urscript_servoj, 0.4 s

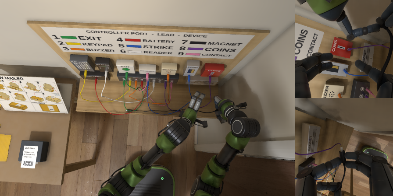R joints 20 17 116 31 -93 147, 578 -334 261, 15 3 -99, -90 -41 -15, 6, tips 0 -13 129, 12 10 131, -12 9 130. L joints -44 24 94 -1 -75 21, 625 -248 315, 86 -49 -14, -24 -14 -96, 48, tips 0 33 130, 12 -32 131, -12 -32 131. Torso joints 691. Base. Camera 394 -37 1268, 22 3 -98, 5 -100 -2
servoj([0.3575, 0.3019, 2.0188, 0.5405, -1.6150, 2.5712]) # right
rq_move(243) # right
set_thumb([0.000, -0.013, 0.129]) # right
set_index([0.012, 0.010, 0.131]) # right
set_middle([-0.012, 0.009, 0.130]) # right
servoj([-0.7598, 0.4190, 1.6484, -0.0146, -1.3087, 0.3685]) # left
rq_move(158) # left
set_thumb([0.000, 0.033, 0.130]) # left
set_index([0.012, -0.032, 0.131]) # left
set_middle([-0.012, -0.032, 0.131]) # left
set_torso([0.691])
set_base([0.000, 0.000, 0.0000])

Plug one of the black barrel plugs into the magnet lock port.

servoj([0.3858, 0.3186, 1.8693, 0.6955, -1.6281, 2.5555]) # right
rq_move(255) # right
set_thumb([0.000, -0.010, 0.128]) # right
set_index([0.012, 0.008, 0.130]) # right
set_middle([-0.012, 0.008, 0.129]) # right
servoj([-0.7750, 0.4264, 1.6773, -0.0985, -1.3582, 0.3794]) # left
rq_move(157) # left
set_thumb([0.000, 0.034, 0.130]) # left
